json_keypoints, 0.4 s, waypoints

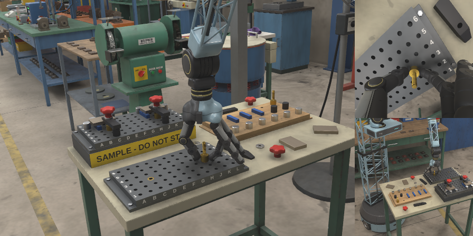R 610 299 48, 0 0 -100, -89 -46 0, 24, tips 0 -24 176, 30 108 171, 0 23 178, -30 108 171. Camera -29 1169 570, 60 -72 -35, -78 -63 -6
{"arm": {"points": [609.4, 299.4, 168.0, 629.1, 309.2, 48.0, 590.2, 289.3, 48.0], "thumb": [0.0, -23.7, 176.0], "index": [30.3, 107.6, 170.6], "middle": [0.0, 23.3, 178.3], "ring": [-30.3, 107.6, 170.6]}}

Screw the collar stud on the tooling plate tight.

{"arm": {"points": [609.5, 299.0, 167.9, 632.2, 310.4, 47.9, 587.3, 287.4, 47.8], "thumb": [0.0, -27.6, 176.1], "index": [30.3, 115.6, 164.6], "middle": [0.0, 26.1, 178.3], "ring": [-30.3, 115.6, 164.6]}}
